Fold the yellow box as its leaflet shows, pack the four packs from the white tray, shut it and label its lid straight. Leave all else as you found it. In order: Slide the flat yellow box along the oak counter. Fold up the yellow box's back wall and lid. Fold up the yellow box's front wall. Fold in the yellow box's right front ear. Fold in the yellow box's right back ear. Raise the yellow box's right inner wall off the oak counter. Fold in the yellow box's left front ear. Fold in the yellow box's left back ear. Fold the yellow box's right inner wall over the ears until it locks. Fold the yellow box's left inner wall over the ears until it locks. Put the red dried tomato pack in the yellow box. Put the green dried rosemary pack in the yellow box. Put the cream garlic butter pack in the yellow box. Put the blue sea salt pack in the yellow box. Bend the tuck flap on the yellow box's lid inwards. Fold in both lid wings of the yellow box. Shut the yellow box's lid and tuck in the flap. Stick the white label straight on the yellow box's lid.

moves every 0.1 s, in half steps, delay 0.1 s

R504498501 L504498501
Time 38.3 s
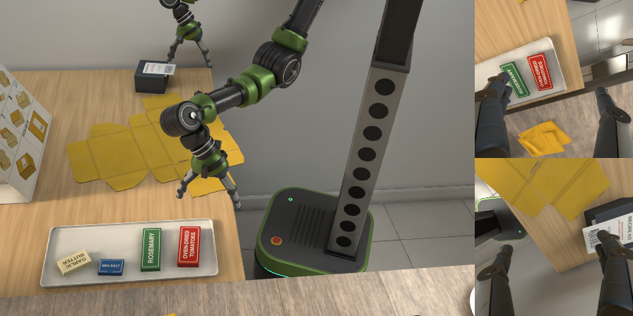C540 R473739668500600500405500530126t500425646i512574647m488574647e538660689 L496733486500600500595500469126t500575645i512426647m488426647e539676555

B498503504
B494511516
L503498499 B487522531
B481532546
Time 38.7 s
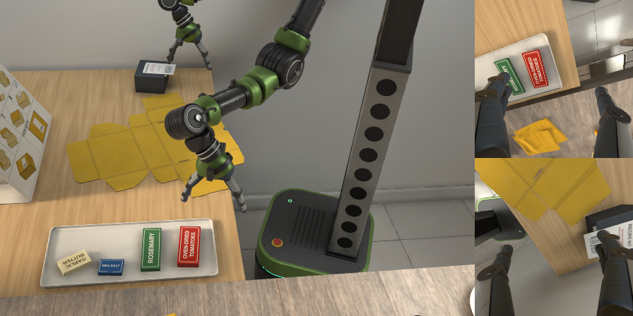C540 R472739662500600500404500527126t500425646i512574647m488574647e538659685 L502732481501600499596499472126t500575645i512426647m488426647e541676552

B475540558
B471546566
B469549571
B469549572
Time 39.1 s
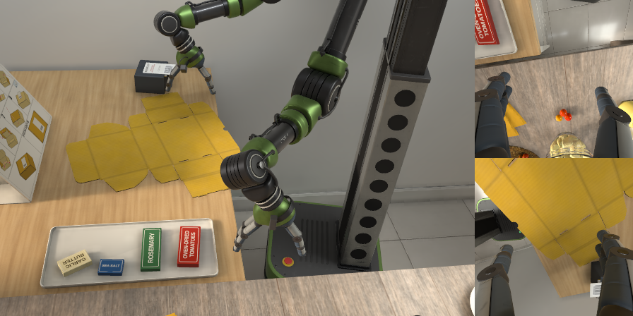C540 R478739615500600500400500510126t500425646i512574647m488574647e538660654 L538734442501600500599499490126t500575645i512426647m488426647e562676523

B470546569
B473542561
B478535552
B484526539
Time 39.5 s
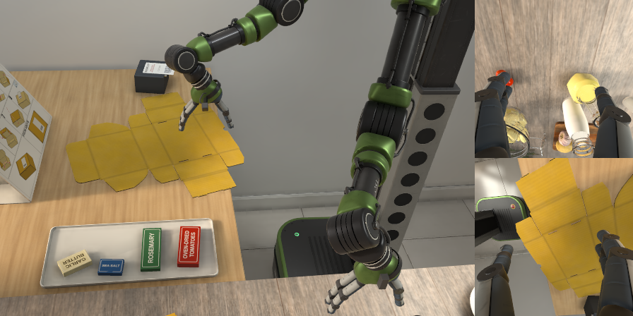C540 R493739567500600501400500490126t500425646i512574647m488574647e544660617 L586733410500600500600500509126t500575645i512426647m488426647e594676493

B491516524
hold
hold
hold
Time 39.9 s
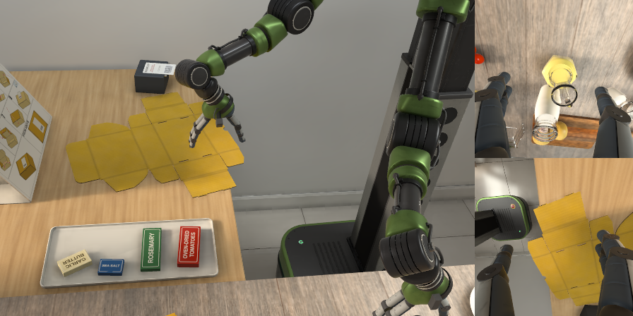C540 R500739553500600501401500484126t500425646i512574647m488574647e548659602 L602734402500600501599500515126t500575645i512426647m488426647e608676484

hold
hold
hold
hold
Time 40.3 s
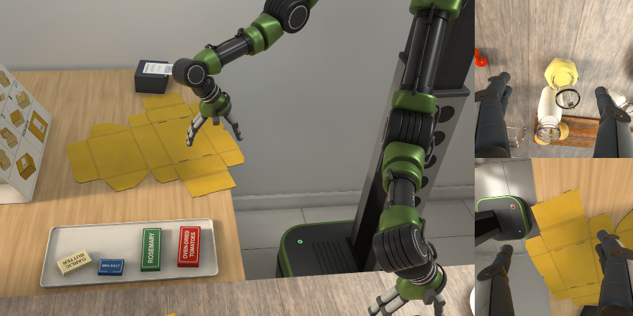C540 R498739555500600500401500484126t500425646i512574647m488574647e548659603 L600733403501600500599499515126t500575645i512426647m488426647e608676483

hold
hold
hold
hold
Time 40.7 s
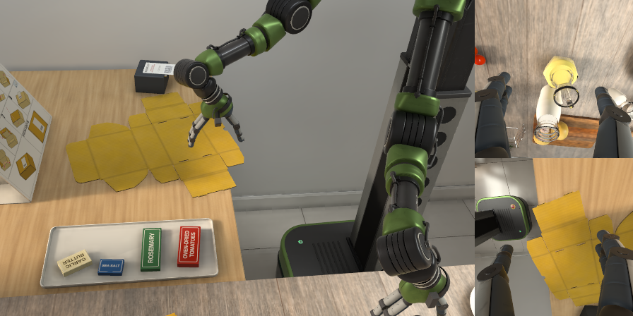C540 R499739554500600500401500484126t500425646i512574647m488574647e548659602 L601733402500600500599500515126t500575645i512426647m488426647e608676483

hold
R465504523494508510500t500506500i500494500m500494500 L460508499490500509500t500494500i500506500m500506500
R426510546487516521500t500512500i500488500m500488500 L415516498481502516500t500488500i500512500m500512500
R395512568484522528500t500511500i500489500m500489500 L378522503474502522500t500488500i500511500m500511500
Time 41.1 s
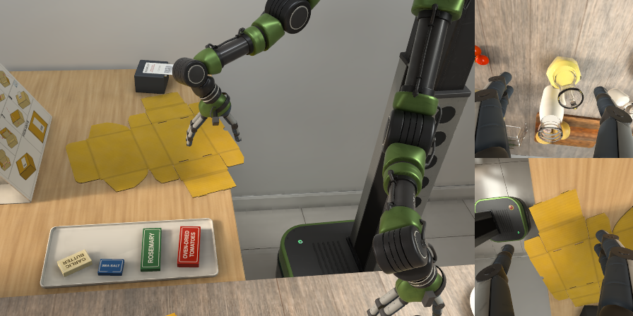C540 R495740556497600498401497487124t500429646i512570647m488570647e548660603 L597734402498600497599502515124t500571646i512430647m488430647e607676484

R390510577484524528500t500511499i500490499m500490499 L369518510473500524500t500495500i500511499m500511499
R390506581486522529500t500511499i500490499m500490499 L367516514473498526500t500505500i500511500m500511500
R396502583486522529500t500511500i500489500m500489500 L370514517476498527500i500511500m500511500
R403498586487522532500t500512500i500488500m500488500 L373514523478498528500i500512500m500512500
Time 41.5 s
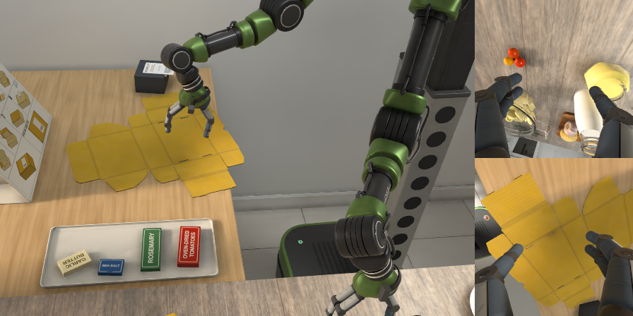C540 R475742569479597491402480502094t500444645i512555646m488555646e544663613 L573738403484597481597518513106t500568646i512445647m488445647e602678489

R407494588489520532500t500504500i500497500m500497500 L376510526482496529500t500496501i500501500m500501500
R408486591491520533500t500515499i500489500m500489500 L376508535483494532500t500482502i500507500m500507500
R406476590493518534500t500505500i500495500m500495500 L378504542485494533500t500493500i500505500m500505500
R408460584493518534500t500513499i500489500m500489500 L378500548487494533500t500492499i500505500m500505500
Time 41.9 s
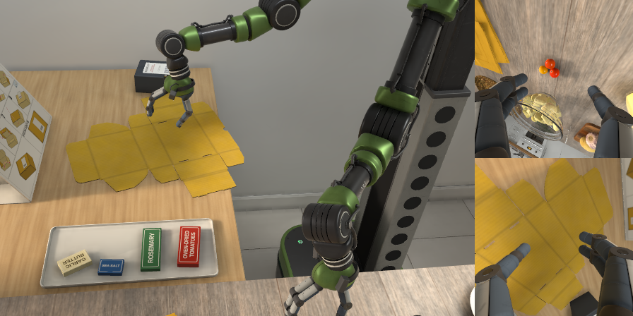C540 R457740584460591489409462516070t500457645i512545647m488545647e544666622 L550740407468590470592537513089t500560647i512453647m488453647e598680495

R411448579492516536500t500498500i500499500m500499500 L379498555489492534500t500493499i500502500m500502500
R414436576492514536500i500501500m500501500 L381496560492490536500t500491499
R419430575494514536500 L386494565495490535500t500490500i500501500m500501500
R424426577496514537500i500502500m500502500 L390494570497490535500t500495500i500506500m500506500
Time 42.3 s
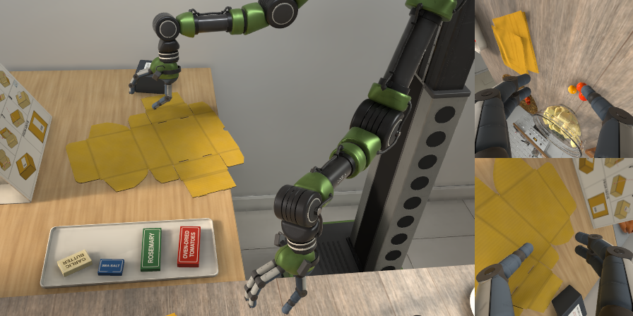C540 R440731598441580489421445526067t500458645i512541647m488541647e543668630 L528740416453579462582556514078t500551646i512456647m488456647e595683502

R429424582496514537500 L393492576499488536500t500483499i500516498m500516498
R434422584497514535500 L396492583502488538500t500499500i500501500m500501500
R440420586497512535500 L402490590507486537500t500500499i500494500m500494500
R448418589499512536500 L407488594509486536500t500504500
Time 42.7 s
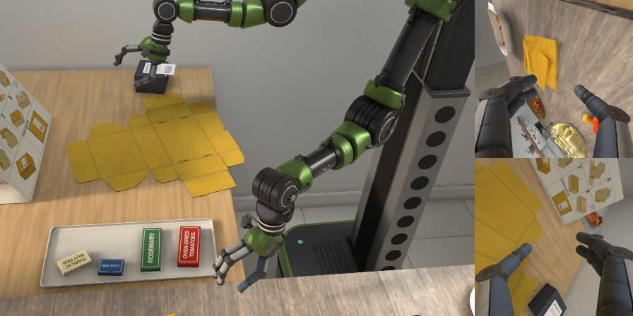C540 R427717612424565493437430533069t500457645i512542647m488542647e544670636 L508739430440568457567572520061t500542646i512464646m488464646e594685508

R453416591501514535500 L412488598512486535500
R459418591501514535500 L418488603516486536500
R468428586501514530500 L423488607518484535500
R488474575502510518500 L430490612523484535500
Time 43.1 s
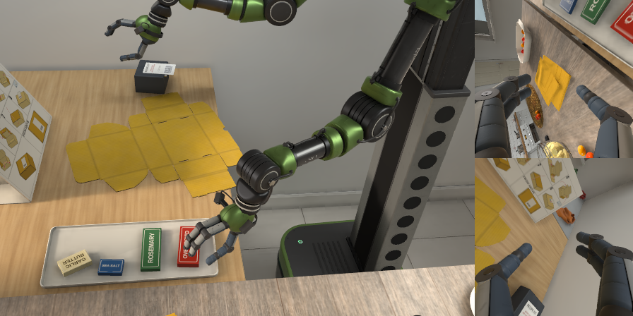C540 R418703628412548500456419538069t500457645i512542647m488542647e545672641 L492737447430557456547582531070t500544646i512457646m488457646e593687515

R507528559501508503500 L435488616525482534500
R524578544503506488500 L442490619529482531500
R531602536503506482500 L449490624531482530500
R531606530502504479500 L456492627535484527500
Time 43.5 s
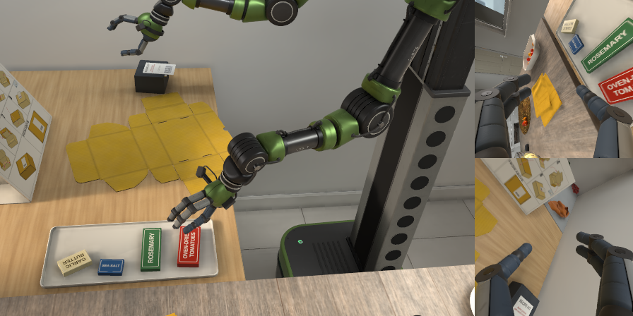C540 R419708638412547505458418539069t500457645i512543647m488543647e547674645 L480735467425549456526583549070t500544646i512457646m488457646e594689522

R529596524501504481500 L462494627537484526500
R525576519502502484500 L471496628541484523500
R520558514501502487500 L476498630543482521500
R515536510 L484498633545484518500
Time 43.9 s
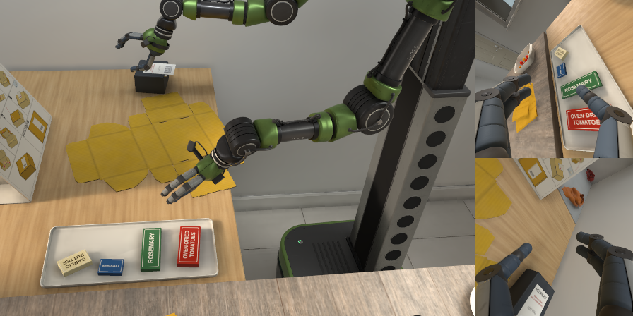C540 R423725642418556507450422539069t500457645i512543647m488543647e547674646 L473734490423548459508572569070t500544646i512457646m488457646e597690528

R510520506500502496500 L492498634546484514500
L499500633547486512500
L503502633550486509500
L510502631551486507500
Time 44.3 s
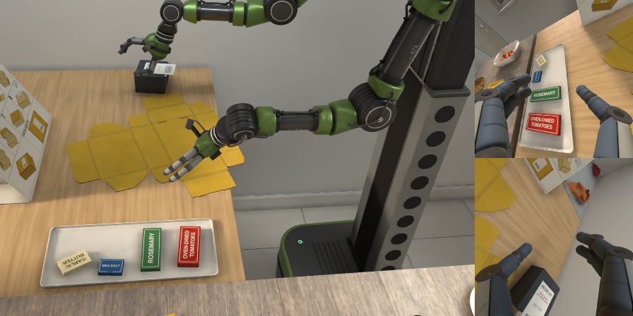C540 R425729643419559508448424539069t500457645i512543647m488543647e547674647 L471734514422552464494550586070t500544646i512457646m488457646e601692533

L513502624548486504500
L513502587534492501500
hold
hold
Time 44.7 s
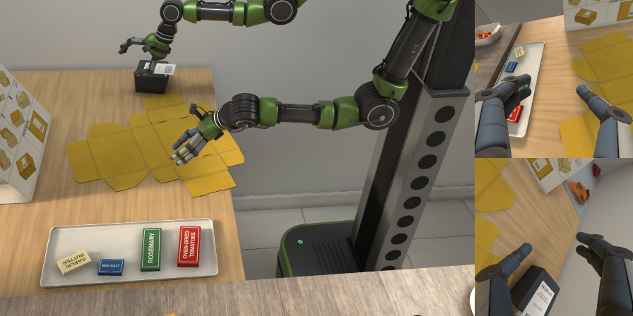C540 R425729643419559508448424539069t500457645i512543647m488543647e547674647 L473735534424559473487526596070t500544646i512457646m488457646e604693537

L503500499
hold
hold
hold
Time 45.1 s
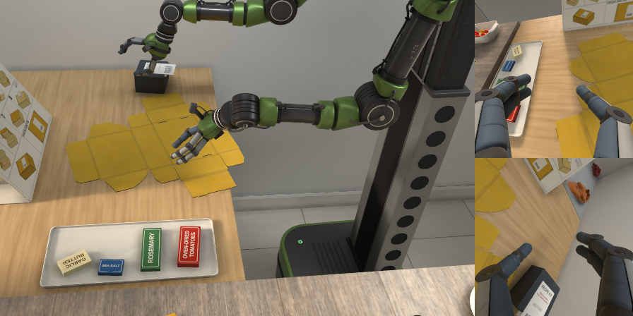C540 R425729643419559508448424539069t500457645i512543647m488543647e547674647 L473735534424559474487525596070t500544646i512457646m488457646e605693537

R504496500
L504496500
R504496500
hold
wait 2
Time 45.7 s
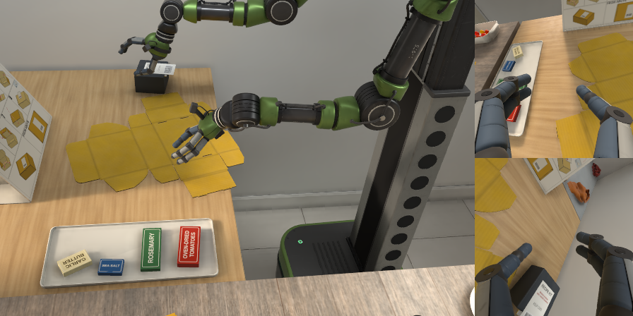C540 R425729643419559508448424539069t500457645i512543647m488543647e547674647 L473735534424559474487525596070t500544646i512457646m488457646e605693537

R503500499 L503502499
R503510499e496510500 L503512499e498512499
R503526499e496528500 L503528499e498530499
R504546500e496542500 L503546499e498546499
R502558501e496546500 L502558501e496550500
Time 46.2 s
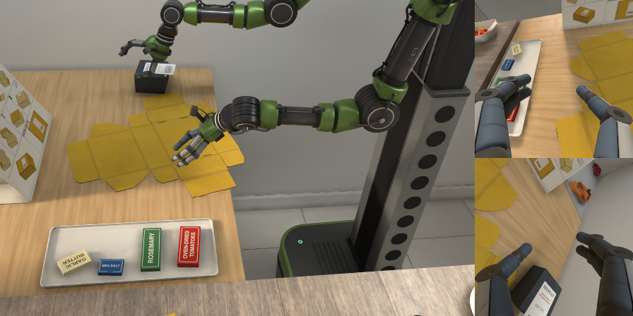C540 R425731643419559508448424539069t500457645i512543647m488543647e547676647 L473737534424559474487525596070t500544646i512457646m488457646e605695537

R502560501e494546500 L502560501e496550500
R502552501e496546500 L502554501e496550500
R504548500e496548500 L503548499e496550499
R504546500e496548500 L503548499e496550499
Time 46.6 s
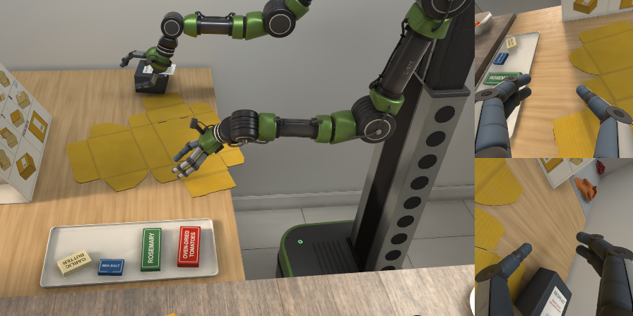C540 R425742643419559508448424539069t500457645i512543647m488543647e547685647 L473749534424559474487525596070t500544646i512457646m488457646e605704537

R504548500e496546500 L503548499e496550499
R503548499e494546500 L502548501e496550500
R503542499e496546500 L502540501e498550499
R502530501e496542500 L502528501e498544499
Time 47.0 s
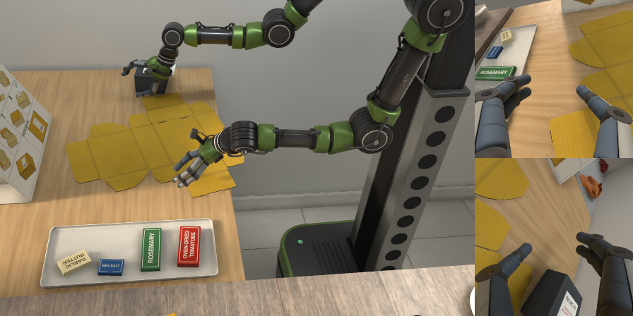C540 R425751643419559508448424539069t500457645i512543647m488543647e547694647 L473758534424559474487525596070t500544646i512457646m488457646e605713537

R502512501
L503504499
L503500499
hold
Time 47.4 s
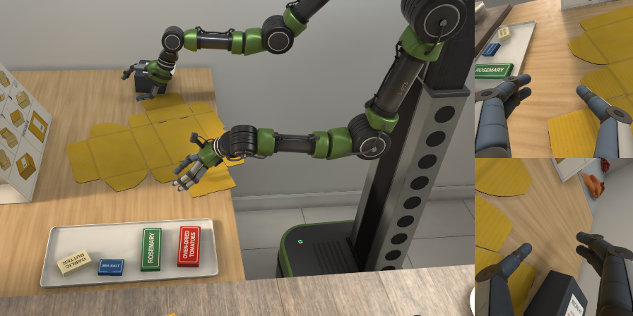C540 R425754643419559508448424539069t500457645i512543647m488543647e547700647 L473760534424559474487525596070t500544646i512457646m488457646e605719537

hold
hold
R500534500500498500500 L497534501501498503500
R498566499 L496564500
R500576500 L497576503
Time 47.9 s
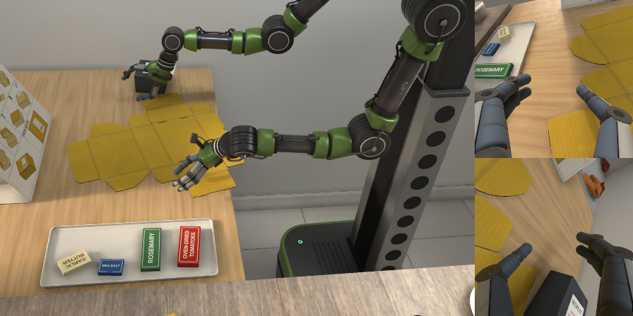C540 R425755643419559507448424539069t500457645i512543647m488543647e547699647 L473761534423559474487525596070t500544646i512457646m488457646e605718537

R507560498 L500560504
R522536494 L510536513
R539520489 L524524516
R558514491t500494501 L539522505500500496500
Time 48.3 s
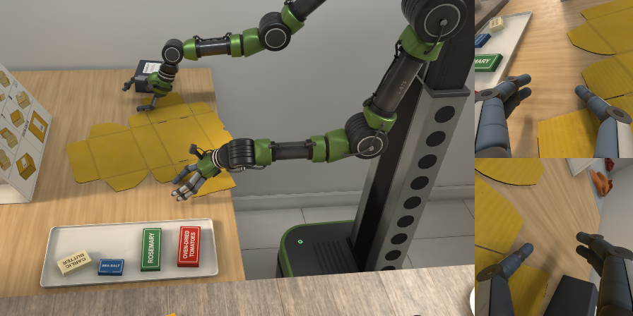C540 R425766643419558507448424539065t500461645i512543647m488543647e545697647 L472771535422557474485524596068t500542645i512457646m488457646e603718537

R570512491t500491501 L548520487t500505500
R579510495t500488501 L545520479t500507500
R584508499t500486501 L535520482t500506500
R584510505t500484501 L525520497t500505501
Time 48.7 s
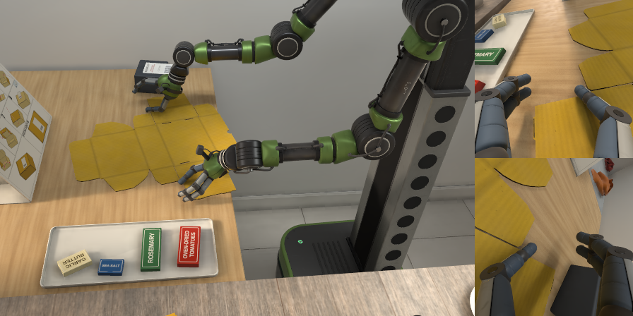C540 R435767642419558507449424539061t500464645i512543647m488543647e556706646 L477771534422557474485522596068t500542645i512457646m488457646e608719537

R581510513t500483500 L518520514
R578512525t500482500 L518522537
R577512535t500481499 L521522556t500506500
R574512542t500480499 L521520556t500510500
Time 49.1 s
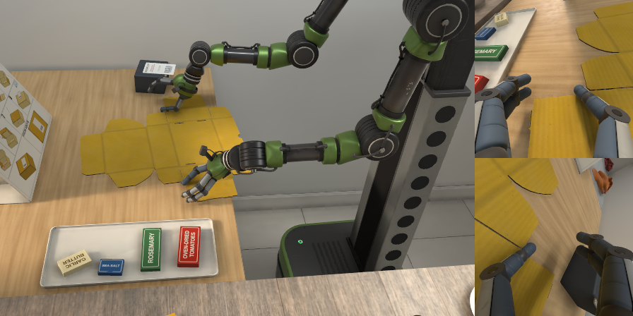C540 R446766643419558507449423539062t500463645i512543647m488543647e570713647 L479771534422557474484522596067t500541646i512457646m488457646e610719537

R571512548t500479499 L517518543t500515500
R565514543t500478499 L517518528t500520501
R559514536t500478499 L519518518t500522500
R551516524t500478498 L525518512t500523500
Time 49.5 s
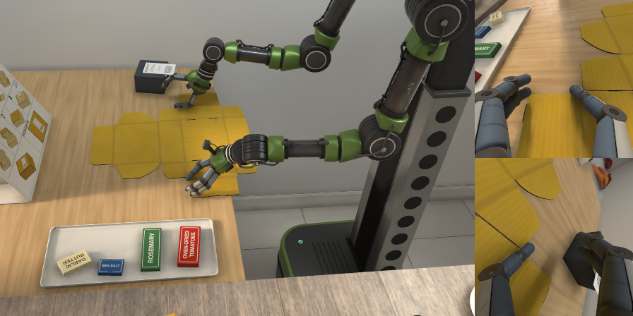C540 R459766651418558506449423539065t500460645i512543647m488543647e581717649 L481771542422557474484523596060t500534645i512457646m488457646e612719538

R543516515t500477498 L530520510t500522499
R531518508t500477498 L527520508t500521499
R520516504t500476498 L519520507t500520499
R502510505 L506514502
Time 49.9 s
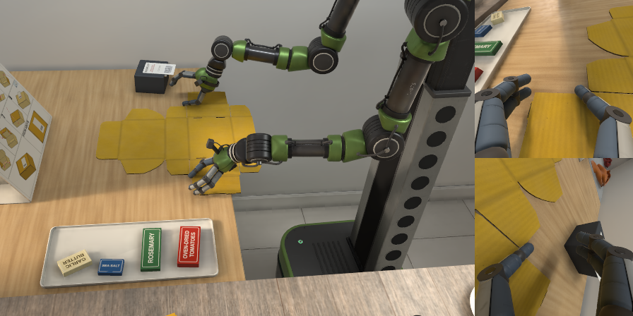C540 R465766654418557507449423539066t500459645i512543647m488543647e587718649 L484771543422557474484522596068t500542645i512457646m488457646e615720538

R490500509t500475497 L493504495t500519499
R482474512 L487476489t500519499
R480454513t500478497 L482452486
R487456510t500485498 L485450490t500508499
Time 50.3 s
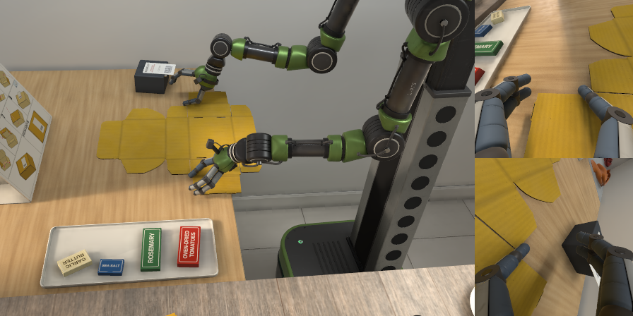C540 R464764656419558507449424539076t500450645i512543647m488543647e585718649 L484770541423558474485523596077t500551646i512457646m488457646e614720538

R495470507t500498500 Lt500490500
Rt500515502 Lt500485501
Rt500519502 Lt500487501
Rt500515502
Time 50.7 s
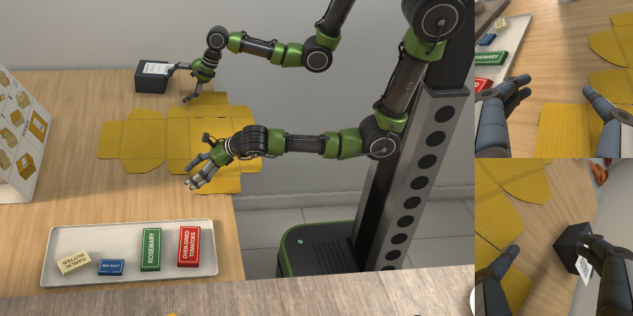C540 R462758657420559507448424539085t500440644i512543647m488543647e583717650 L481764540423559474486524596077t500551645i512457646m488457646e613720538

Rt500508501
hold
R500500500 L500500500
R498500499 L498500499
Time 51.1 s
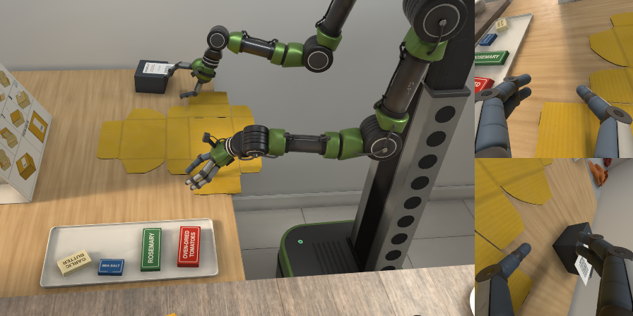C540 R462758657419559507448424539070t500455646i512543647m488543647e583717650 L482764540423559474486524596071t500545646i512457646m488457646e613720538

hold
hold
hold
R542498508502494494500 L496504488
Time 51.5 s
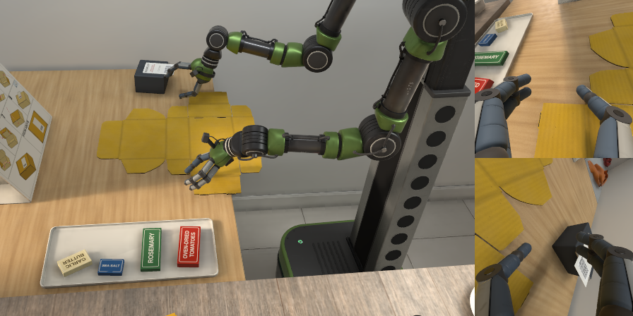C540 R461758657419559507448424539070t500456646i512543647m488543647e583717650 L481764540423559474486525596071t500545646i512457646m488457646e613720538

R582498515504486489500 L490512477
R614496522504482484500 L492526477
R618496523504480484500 L497538486
R618496523504480484500 L501544496
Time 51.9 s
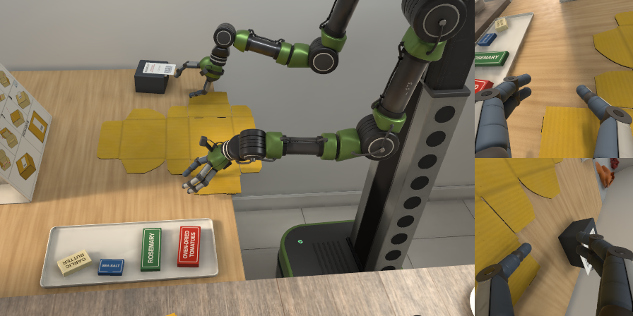C540 R472758659422563503442426534070t500456646i512543647m488543647e591719650 L479766537423559474486525596071t500545646i512457646m488457646e611719537

R618498523504480484500 L502542501
R616498522504480484500 L502528501
R610502520504482484500
R583514514503486486500 L503524497
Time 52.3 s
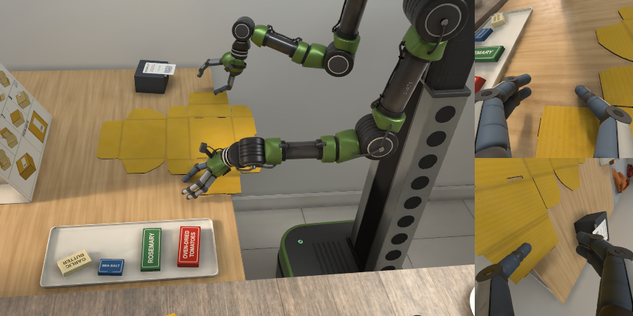C540 R494758663429570495431432525070t500456646i512543647m488543647e603720648 L479771537422558474486523596068t500542645i512457646m488457646e610719537

R555528507504492491500 Lt500504500
R526540504
R509548499501498498500 Lt500505501
R496548499 L508522497t500505501
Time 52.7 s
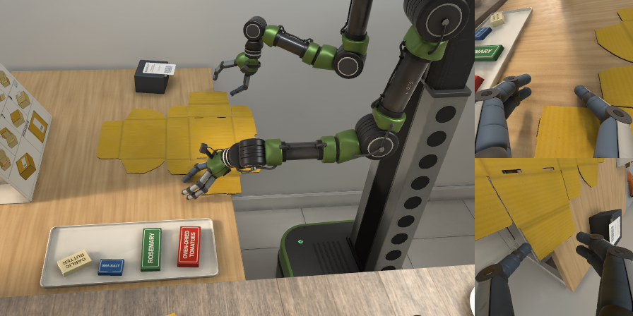C540 R506762665433574492426435519070t500456646i512543647m488543647e611720646 L479771537422557475485522596067t500541645i512457646m488457646e610719537

R490542498 L514522497t500506501
R484528498500498500500 L525522497t500506501
R480512496500496500500 L538524498494498493500
R489502496500494500500 L544522498494496493500t500505501
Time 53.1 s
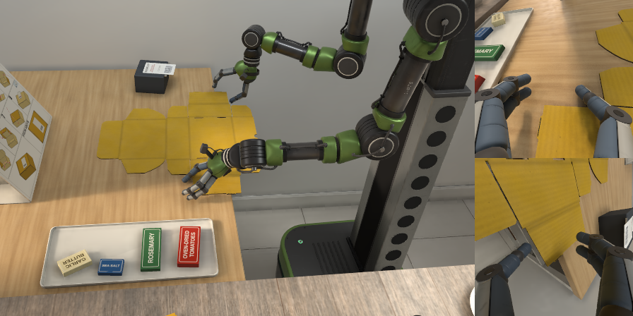C540 R504770665434574491426436518070t500456646i512543647m488543647e610720646 L480771537422557475485522596069t500543645i512457646m488457646e611719537

R501494498 L540520497494496493500
R513482499 L523508496
R517466500 L508492497t500504500
R513448499 L501470496
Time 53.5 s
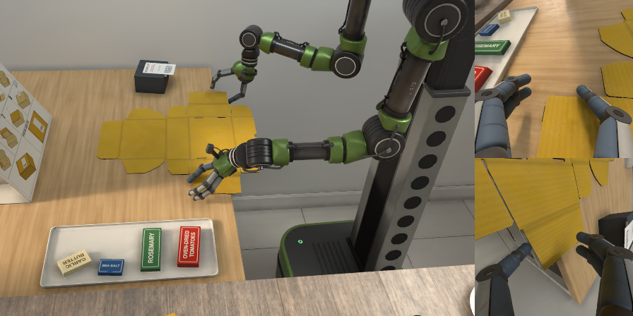C540 R503770665434574490425436516070t500456646i512543647m488543647e609720646 L484771536422557472482522596071t500545646i512457646m488457646e615720538

R507438498 L499450497t500502500
R504450500 L500454500t500498499
L502474501t500497499
R502492501
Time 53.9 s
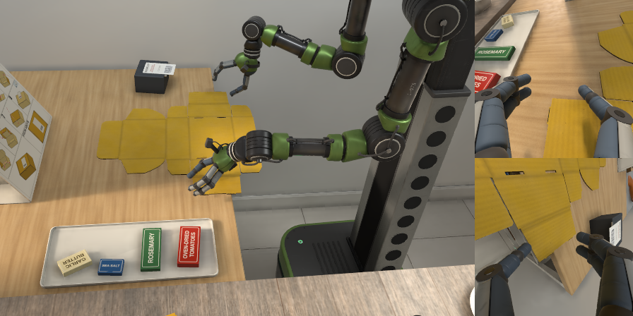C540 R505760665434574490425436516070t500456646i512543647m488543647e610720646 L484765536424558472483524595073t500547646i512457646m488457646e615720538

Lt500498500
hold
R496500500 L498500499
R462498498500508506500 L484504502500502500500
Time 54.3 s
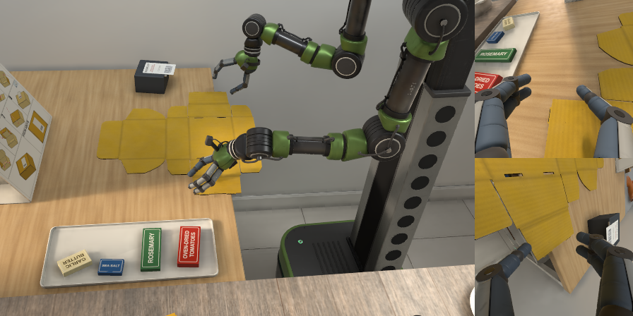C540 R505759665434574490425436516070t500456646i512543647m488543647e609720646 L484764536424558471483525595070t500544645i512457646m488457646e615720538

R424496496497514512500 L473510504500506500500
R397494494496520516500 L473526504
R388494494496522516500 L486540503
R389494493496522516500 L497546501
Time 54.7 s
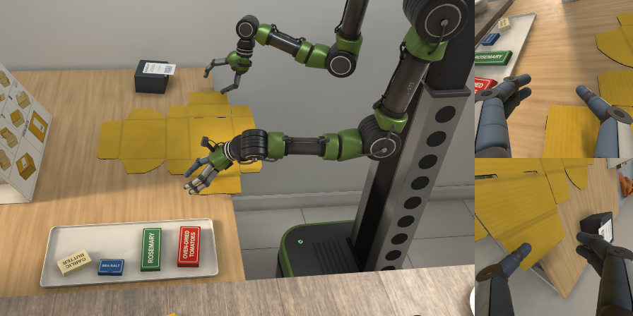C540 R494759664429571494430432522070t500456646i512543647m488543647e603720648 L480766536423558473485525596070t500544645i512457646m488457646e611719537

R392492491496522516500 L504542501
R393492492495522517500 L504528500
R398498492496520516500 L505526498
R419512494497516512500 Lt500503501
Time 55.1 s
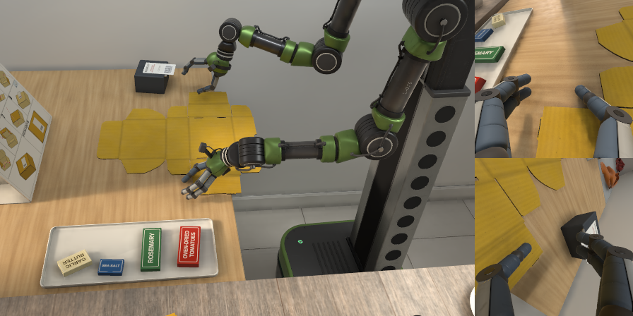C540 R474757663423563502441427533070t500456646i512543647m488543647e590719650 L479771537422557474485524596068t500542645i512457646m488457646e610719537

R445526493497510507500
R474538496 Lt500505501
R491544496
R504544500 L510524496t500506501
